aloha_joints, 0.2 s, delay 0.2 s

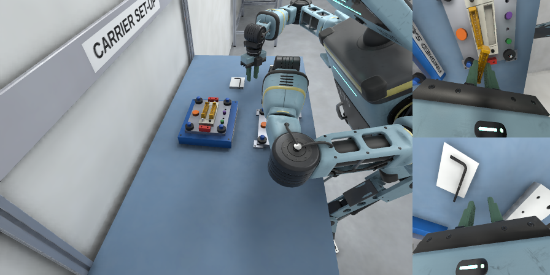R joints 122 82 -94 128 -90 89 -74, 380 -380 56, 0 0 -100, -87 -49 0, 30. L joints 116 12 -80 118 92 -100 -22, 349 -5 99, 1 1 -100, -80 60 0, 15. Torso joints 384. Base. Camera 553 613 670, 6 -70 -71, -100 0 -9
[2.030, 0.212, -1.403, 2.052, 1.606, -1.740, -0.376, 0.13, 2.137, 1.436, -1.646, 2.231, -1.573, 1.557, -1.287, 0.27, 0.384, 0.000, 0.000, 0.000]

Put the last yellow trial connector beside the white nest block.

[1.999, 0.048, -1.461, 2.034, 1.552, -1.703, 0.141, 0.00, 2.091, 1.601, -1.603, 2.051, -1.580, 1.559, -1.632, 0.27, 0.384, 0.000, 0.000, 0.000]
